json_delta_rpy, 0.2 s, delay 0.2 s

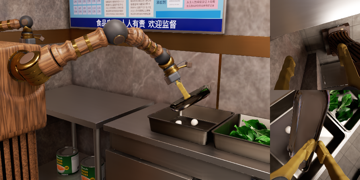R 579 -577 180, 24 -48 -84, -85 -52 6, 1. L 381 322 286, 0 0 -100, 0 -100 0, 100. Camera -622 -1225 536, 76 60 -24, 62 -79 0

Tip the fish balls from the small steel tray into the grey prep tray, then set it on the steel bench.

{"right": {"position": {"x": 0.2, "y": 44.8, "z": -5.2}, "rotation": {"roll": 6.5, "pitch": -2.5, "yaw": 2.5}, "grip": 0.00}}
